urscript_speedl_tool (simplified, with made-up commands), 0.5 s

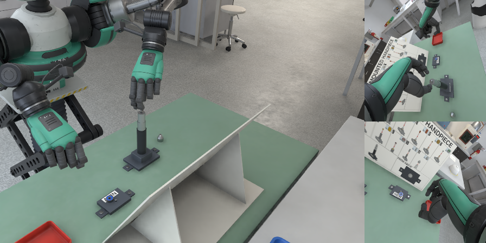R -220 503 569, 7 100 3, 77 -3 -64, 11, tips 17 28 106, 18 66 107, 6 43 75, -9 40 66, -21 39 60. L -83 450 776, -1 100 -1, 17 1 98, 30, tips 15 -25 124, 24 -69 125, 7 -69 125, -10 -40 66, -22 -39 60. Base. Camera 656, 3 55 84, 100 -6 0

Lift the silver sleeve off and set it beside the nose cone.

right: speedl(in_tool([0.000, 0.000, 0.000, 0.00, 0.00, 0.00]), a=5)
right: rq_move(224)
right: set_thumb([0.000, 0.000, 0.000])
right: set_index([0.000, 0.000, 0.000])
right: set_middle([0.000, 0.000, 0.000])
right: set_ring([0.000, 0.000, 0.000])
right: set_little([0.000, 0.000, 0.000])
left: speedl(in_tool([0.000, 0.000, 0.038, 0.00, 0.00, -0.27]), a=5)
left: rq_move(176)
left: set_thumb([0.000, 0.000, 0.000])
left: set_index([0.000, 0.000, 0.000])
left: set_middle([0.000, 0.000, 0.000])
left: set_ring([0.000, 0.000, 0.000])
left: set_little([0.000, 0.000, 0.000])
set_base([0.000, 0.000, 0.000])
